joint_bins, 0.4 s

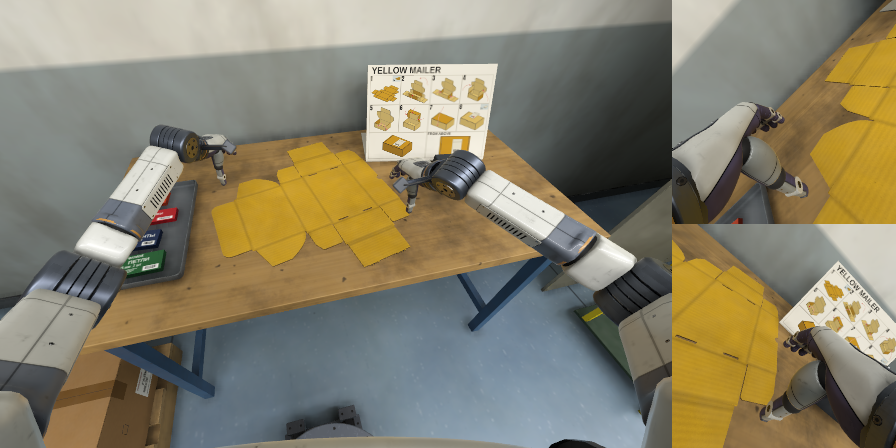R joints 53 44 -57 97 36 -55 38, 663 -195 97, 24 5 -97, 94 22 24, 96, tips 15 -9 124, 21 102 125, 4 104 125, -12 104 122, -28 102 103. L joints 56 28 -37 60 37 -51 11, 790 293 97, 24 -2 -97, -97 7 -24, 96, tips 15 9 124, 21 -102 125, 4 -104 125, -12 -104 122, -28 -102 103. Torso joints 671. Base. Head -2 49. Camera 128 -3 580, 66 -2 -75, -3 -100 0

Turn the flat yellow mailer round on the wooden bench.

120 126 127 123 120 137 130 178 128 132 128 128 125 128 128 127 128 128 123 128 129 123 129 121 126 128 124 126 139 127 176 128 123 129 128 131 128 128 129 128 128 134 128 129 133 129 128 128 128 128 128 128
